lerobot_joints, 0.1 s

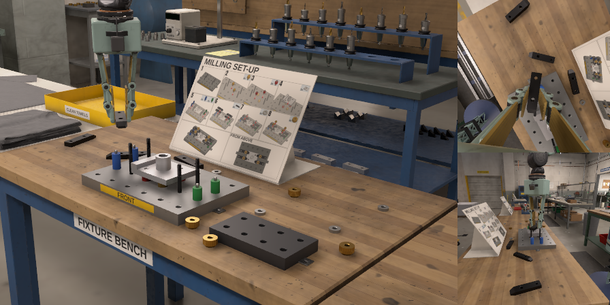R joints -14 41 91 0 47 -41, 848 202 1019, 1 0 -100, 82 -57 0, 27. Torso joints 159. Camera -124 -1056 1436, 70 63 -32, 67 -74 1
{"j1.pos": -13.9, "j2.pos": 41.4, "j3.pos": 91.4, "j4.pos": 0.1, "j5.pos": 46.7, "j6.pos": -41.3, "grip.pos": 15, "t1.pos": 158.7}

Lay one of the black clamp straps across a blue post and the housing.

{"j1.pos": -13.0, "j2.pos": 40.6, "j3.pos": 93.3, "j4.pos": -0.2, "j5.pos": 46.0, "j6.pos": -51.4, "grip.pos": 0, "t1.pos": 158.7}
